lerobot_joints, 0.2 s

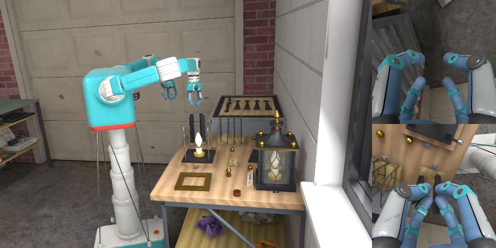R joints 98 58 -82 102 -74 86 112, 451 -197 265, 0 0 -100, -66 75 0, 11, tips 0 -13 123, 12 0 123, 0 11 123, -12 0 123. L joints 83 69 -71 126 -82 87 -96, 361 229 221, 0 1 -100, -99 -16 0, 41, tips 0 27 123, 26 0 123, 0 -27 123, -27 0 123. Torso joints 524. Base. Camera 158 -1733 645, 15 94 -30, 98 -17 -6
{"right_j1.pos": 97.6, "right_j2.pos": 58.2, "right_j3.pos": -82.2, "right_j4.pos": 102.2, "right_j5.pos": -74.1, "right_j6.pos": 85.8, "right_j7.pos": 111.7, "right_grip.pos": 9, "right_thumb_x.pos": 0.0, "right_thumb_y.pos": -13.4, "right_thumb_z.pos": 123.1, "right_index_x.pos": 11.5, "right_index_y.pos": 0.0, "right_index_z.pos": 123.0, "right_middle_x.pos": 0.0, "right_middle_y.pos": 11.5, "right_middle_z.pos": 123.1, "right_ring_x.pos": -11.9, "right_ring_y.pos": 0.0, "right_ring_z.pos": 122.9, "left_j1.pos": 82.8, "left_j2.pos": 68.6, "left_j3.pos": -71.1, "left_j4.pos": 126.3, "left_j5.pos": -81.9, "left_j6.pos": 86.9, "left_j7.pos": -95.8, "left_grip.pos": 32, "left_thumb_x.pos": 0.0, "left_thumb_y.pos": 27.0, "left_thumb_z.pos": 122.9, "left_index_x.pos": 26.1, "left_index_y.pos": 0.0, "left_index_z.pos": 123.2, "left_middle_x.pos": 0.0, "left_middle_y.pos": -26.9, "left_middle_z.pos": 123.2, "left_ring_x.pos": -27.1, "left_ring_y.pos": 0.0, "left_ring_z.pos": 122.8, "t1.pos": 524.0, "forward.pos": 0.0, "left.pos": 0.0, "turn_left.pos": 0.0}

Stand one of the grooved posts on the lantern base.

{"right_j1.pos": 97.0, "right_j2.pos": 52.0, "right_j3.pos": -82.9, "right_j4.pos": 100.7, "right_j5.pos": -76.0, "right_j6.pos": 83.8, "right_j7.pos": 115.9, "right_grip.pos": 24, "right_thumb_x.pos": 0.0, "right_thumb_y.pos": -22.0, "right_thumb_z.pos": 123.0, "right_index_x.pos": 22.3, "right_index_y.pos": 0.0, "right_index_z.pos": 123.1, "right_middle_x.pos": 0.0, "right_middle_y.pos": 21.6, "right_middle_z.pos": 122.5, "right_ring_x.pos": -22.6, "right_ring_y.pos": 0.0, "right_ring_z.pos": 123.5, "left_j1.pos": 82.8, "left_j2.pos": 68.6, "left_j3.pos": -71.1, "left_j4.pos": 126.3, "left_j5.pos": -81.8, "left_j6.pos": 86.9, "left_j7.pos": -95.8, "left_grip.pos": 32, "left_thumb_x.pos": 0.0, "left_thumb_y.pos": 27.0, "left_thumb_z.pos": 123.3, "left_index_x.pos": 25.6, "left_index_y.pos": 0.0, "left_index_z.pos": 122.8, "left_middle_x.pos": 0.0, "left_middle_y.pos": -26.8, "left_middle_z.pos": 123.2, "left_ring_x.pos": -27.3, "left_ring_y.pos": 0.0, "left_ring_z.pos": 123.0, "t1.pos": 524.0, "forward.pos": 0.0, "left.pos": 0.0, "turn_left.pos": 0.0}
